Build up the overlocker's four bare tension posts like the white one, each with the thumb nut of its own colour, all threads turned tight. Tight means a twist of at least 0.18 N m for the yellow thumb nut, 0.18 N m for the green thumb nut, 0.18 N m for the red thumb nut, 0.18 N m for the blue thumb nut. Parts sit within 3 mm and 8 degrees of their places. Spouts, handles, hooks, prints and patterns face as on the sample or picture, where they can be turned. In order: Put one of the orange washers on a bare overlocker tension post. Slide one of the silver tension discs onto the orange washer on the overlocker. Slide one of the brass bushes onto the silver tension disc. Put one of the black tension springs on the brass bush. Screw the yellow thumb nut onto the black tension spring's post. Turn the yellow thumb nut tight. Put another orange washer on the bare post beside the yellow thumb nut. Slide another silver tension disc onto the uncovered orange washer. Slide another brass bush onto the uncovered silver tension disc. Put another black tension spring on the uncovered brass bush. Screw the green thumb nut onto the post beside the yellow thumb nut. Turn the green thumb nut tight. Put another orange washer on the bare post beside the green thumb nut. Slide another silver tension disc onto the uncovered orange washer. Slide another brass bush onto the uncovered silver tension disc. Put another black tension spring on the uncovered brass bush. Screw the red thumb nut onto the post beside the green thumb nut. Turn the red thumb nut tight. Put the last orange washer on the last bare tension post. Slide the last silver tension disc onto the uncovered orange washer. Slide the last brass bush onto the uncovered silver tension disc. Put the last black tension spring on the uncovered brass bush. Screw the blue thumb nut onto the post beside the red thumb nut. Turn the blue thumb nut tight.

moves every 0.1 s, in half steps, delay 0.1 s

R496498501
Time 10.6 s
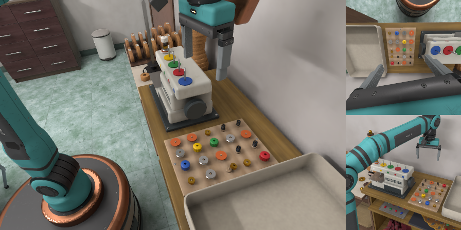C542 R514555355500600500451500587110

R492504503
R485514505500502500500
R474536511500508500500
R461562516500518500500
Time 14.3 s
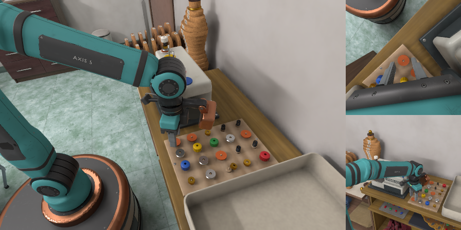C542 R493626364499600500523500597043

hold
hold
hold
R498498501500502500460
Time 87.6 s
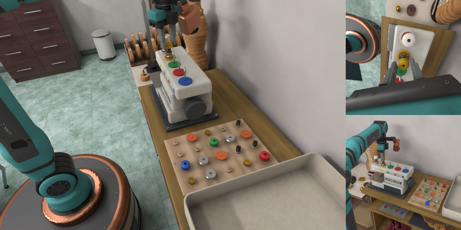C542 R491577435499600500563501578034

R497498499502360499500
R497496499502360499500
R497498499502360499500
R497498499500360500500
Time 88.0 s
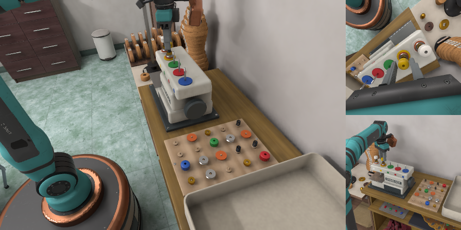C542 R491577435500600500490500600034

R498498501500360500500
R500498500500362500500
R499496498500362500500
R499498498500362500500
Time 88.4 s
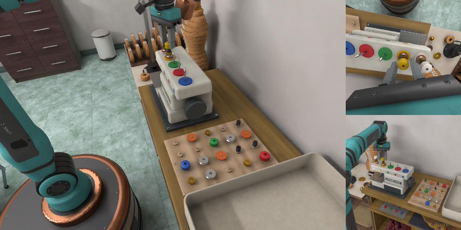C542 R491577435500600500423500564034

R497498499500368500500
R497498499500404500500
R497498499500444500500
hold
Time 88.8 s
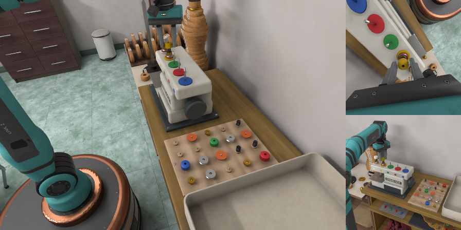C542 R491577435500600500400500504034

hold
hold
hold
hold
R499496498500502500494
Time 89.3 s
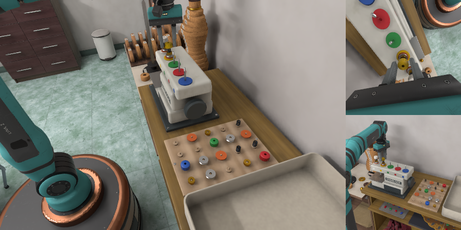C542 R491577435500600500400500498034

hold
R500498500500500500494
R498498501
R497498499500500500494
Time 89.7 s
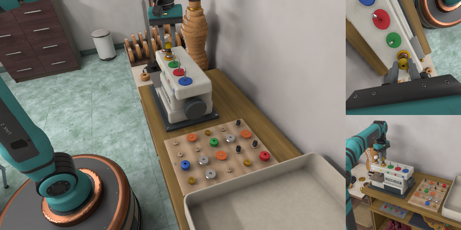C542 R491577435500600500400500498025

hold
R497498499500526500500
R497498499500570500500
R497498499500610500500
R498498501502634499500
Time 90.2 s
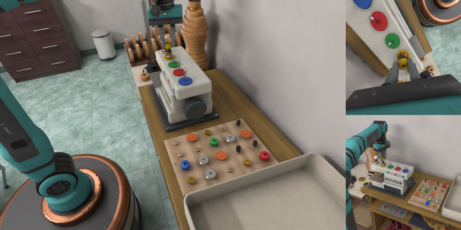C542 R491577435500600499402500519025

R498498501502644499500
R498498501502648499500
R498498501502650499500
R497498499502652499500
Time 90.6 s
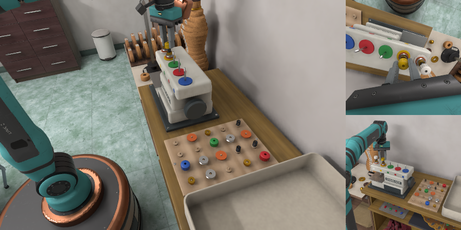C542 R491577435500600500444500583025

R499498498500652500500
R499498498500650500500
R499498498499636498500
R499498498499610498500
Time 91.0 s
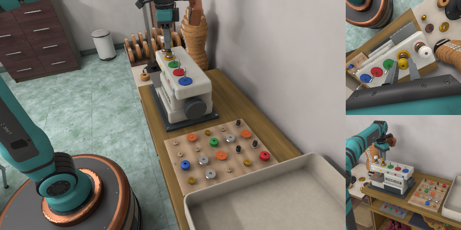C542 R491577435500600500525500597025

R499498498499576498500
hold
hold
hold
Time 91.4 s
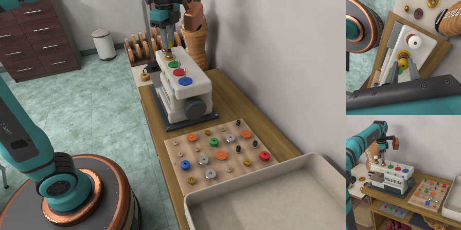C542 R491577435500600500560500580025

hold
hold
R499498498500504500510
R499498496500504500509
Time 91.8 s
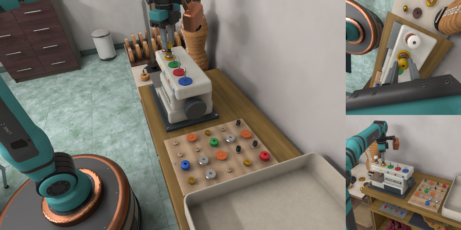C542 R491577435500600500562500579032

hold
hold
R497496499
R498484501
R501472497
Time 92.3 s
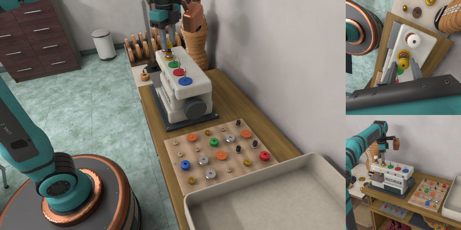C542 R491577435500600500563500578034

R515464482
R533464461499504498500
R557472435499514498500
R575484413500522500509
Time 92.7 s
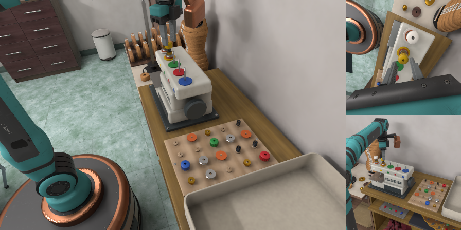C542 R494572432500600500564500577034

R589496400500530500500
R594508394500534500500
R595518391500536500500
R593528392499538498500
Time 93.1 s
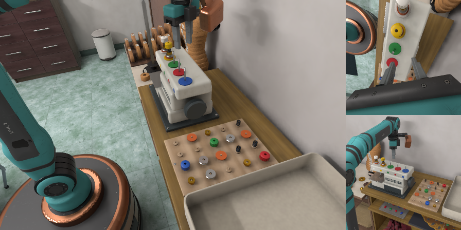C542 R509572416500600500575500566043

R592538395499538498500
R590546397497540499500
R589556400497538499500
R586564403498538501500
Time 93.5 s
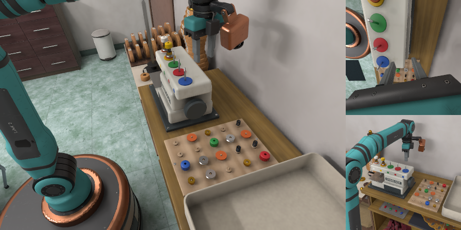C542 R524578400500600500588500548043

R581574407500538500500
R578580410499538498500
R574590416499538498500
R570596422497538499500
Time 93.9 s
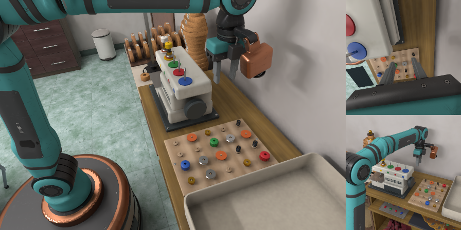C542 R537590385500600501596500529043

R563604428497538499500
R557610435499538498500
R546614445499534498500
R536610457500526500500
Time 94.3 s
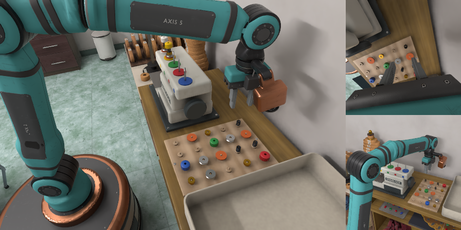C542 R548607373500600500600500508043

R523590470500516500500
R512566485
R504536492499504498500
R499516498
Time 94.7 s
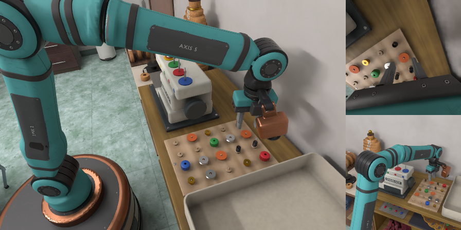C542 R552622368500600501600500498043

hold
hold
hold
hold
hold
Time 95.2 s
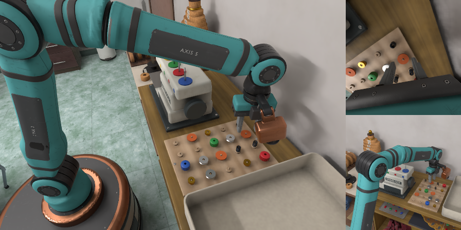C542 R552623368500600500600500498043

hold
R499496503
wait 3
R496502501
R496508501
R496518501
R496524501
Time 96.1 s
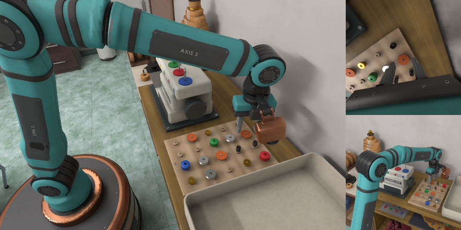C542 R552625369500600500600500498043

R498524501
R498518501
R498510501
hold
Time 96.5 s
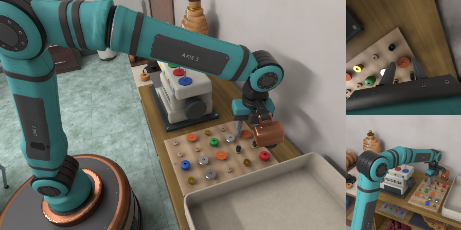C542 R552628369500600500600500498043

hold
R498498501500500500460
R498498501500500500460
R498498501500500500463
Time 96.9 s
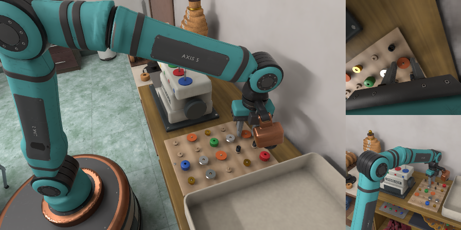C542 R552629369500600500600500498032

hold
R498496501
R498484501
R496466501
R492432503500494500500
R486402509500486500500
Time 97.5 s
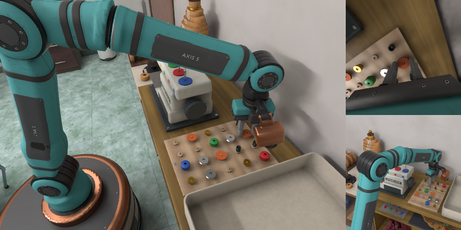C542 R552626369500600500600500498032

R476382521500472500500
R461376533500462500500
R449378546500454500500
R437384557500450500500
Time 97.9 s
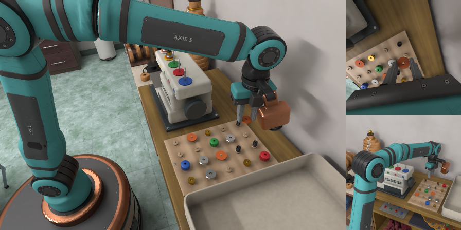C542 R548608372500600500599500513032

R429394564500450500500
R421402571500450500500
R415412577500450500500
R412418581500450500500
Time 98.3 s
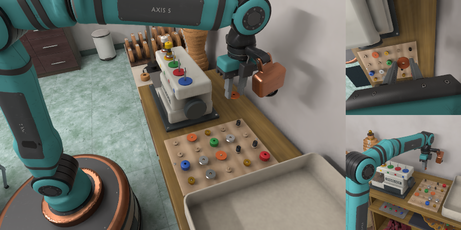C542 R537592382500600500592500540032

R408426582500450500500
R405432585501450502500
R404438588501450502500
R402444588501450502500
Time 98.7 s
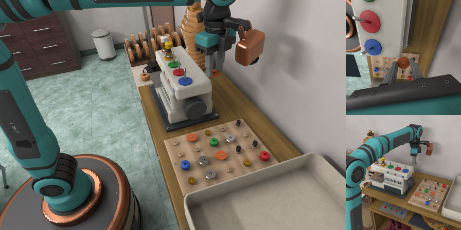C542 R523580396500600499577500564032

R401452591502448499500
R399460592502450499500
R400474589502456499500
R407488583501466502500
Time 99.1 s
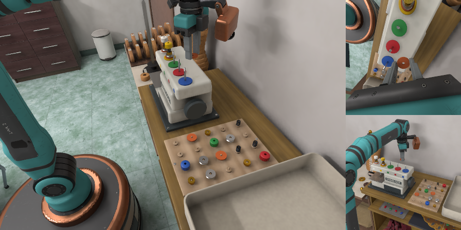C542 R507573410501600499556500583032

R428504564501478502500
R452514543501488502500
R474514522
hold
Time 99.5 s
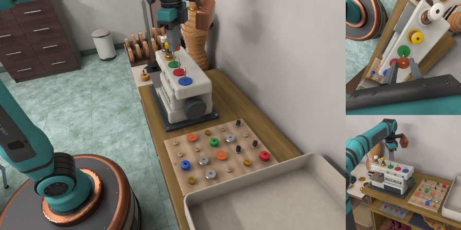C542 R496573420500600499545501589032

hold
R497500499
hold
hold
hold
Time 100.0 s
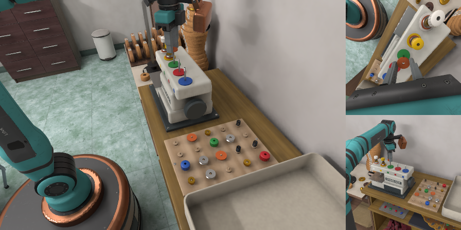C542 R496574421500600500544500590032

hold
R499498498
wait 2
R499502498
R499506498
R499512498
R499514498
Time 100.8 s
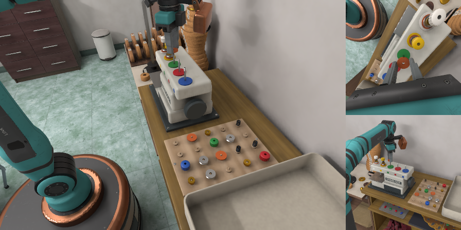C542 R496575421500600500544500590032

R497522499
R499534498
R497546499
R499552498
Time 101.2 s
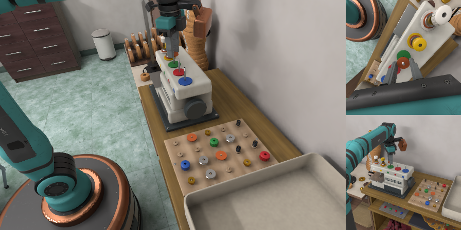C542 R496580421500600500544500590032

R499546498
R497534499
R497520499
R497508499500500500510
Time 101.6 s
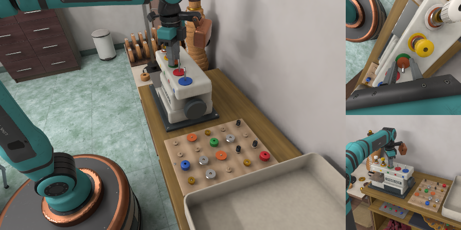C542 R496587421500600500544500590032

R499502498500500500509
hold
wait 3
R498486501
R498470501
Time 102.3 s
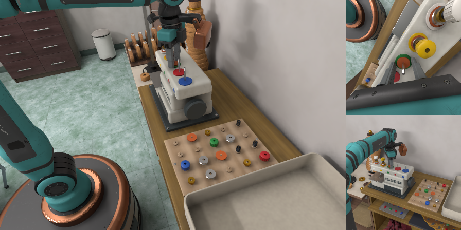C542 R496587420499600500544500590041

R497444499
R499424496
R512422481499498498500
R526434461500494500496
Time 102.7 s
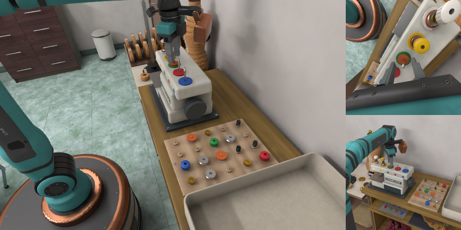C542 R496579420500600500544500590041

R548454434500486500500
R564470413500478500500
R575488396500472500500
R578504391500468500500
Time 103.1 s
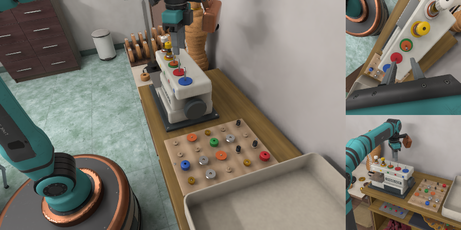C542 R504572410500600500537500593037

R579522389500466500500
R578538391499466498500
R575554396499466498500
R571566402499466498500
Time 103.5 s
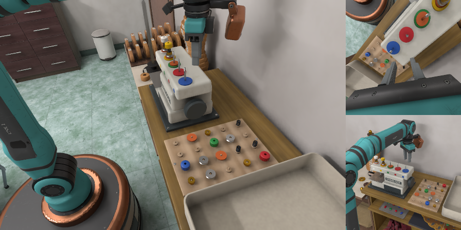C542 R517575393500600500519500598037

R565580409499464498500
R561590414499464498500
R554600421499464498500
R551606429498466501500
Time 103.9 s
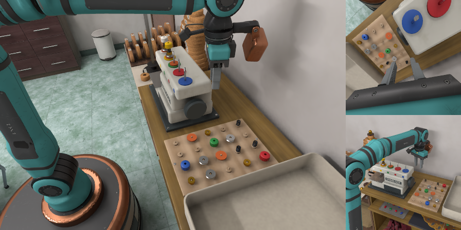C542 R528589378500600501499499600037

R543614438498466501500
R538618446500466500500
R531618455499470498500
R524612466499476498500
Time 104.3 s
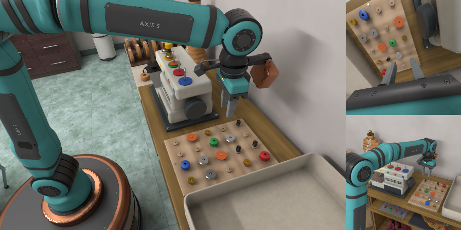C542 R536607368499600500480500598037

R515590477499484498500
R507564489
R501536496
hold
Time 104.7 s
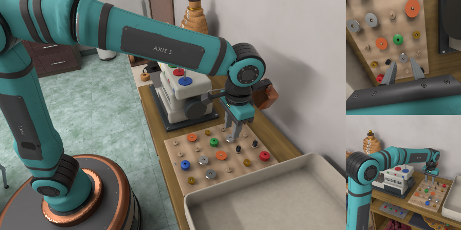C542 R538622364500600500471500596037

hold
hold
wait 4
R497496503
hold
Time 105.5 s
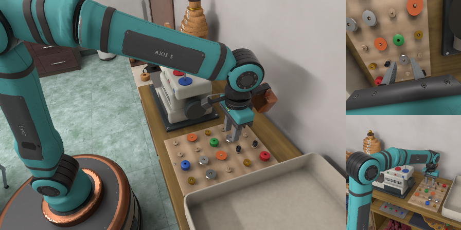C542 R538623364500600500471500596037

hold
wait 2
R498502501
R498508501
R498518501
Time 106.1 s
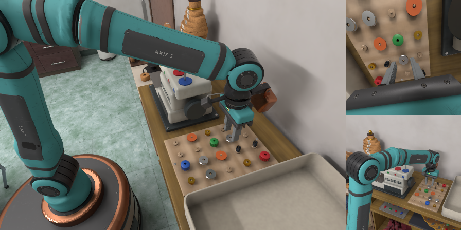C542 R538623364500600500471500596037

R498524501
R498524501
R498518501
hold
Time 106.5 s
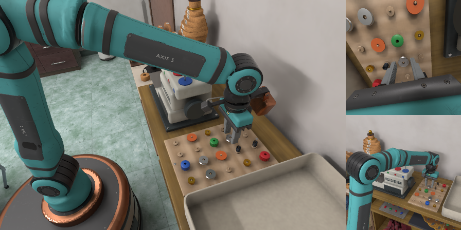C542 R538627364500600500471500596037

hold
R498500501
R498498501500500500463
hold
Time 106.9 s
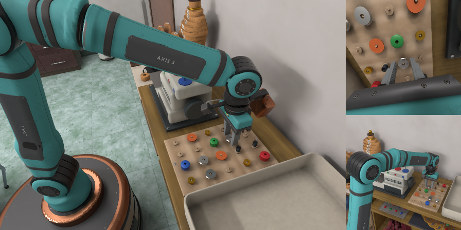C542 R538628364500600500471500596035

hold
hold
R498490501
R496480501
R496456501
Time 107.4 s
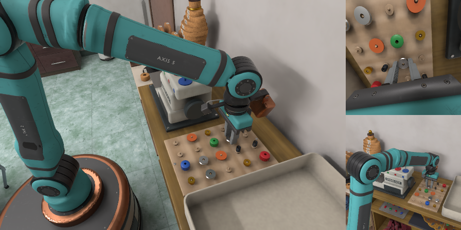C542 R538628364500600500471500596026

R493426505
R490398512
R482380521
R474372533
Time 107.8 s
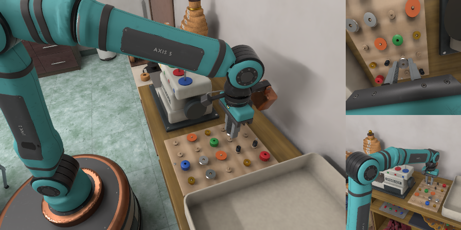C542 R538617365500600500471500596026

R465374545
R456378556
R449388565
R440398575
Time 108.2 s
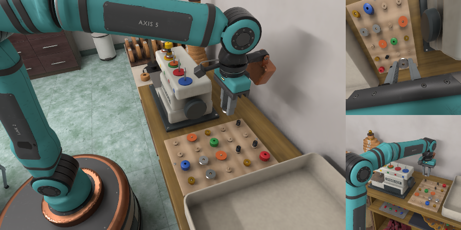C542 R532597372500600500471500596026

R436408583
R430416589
R426426595
R423436598
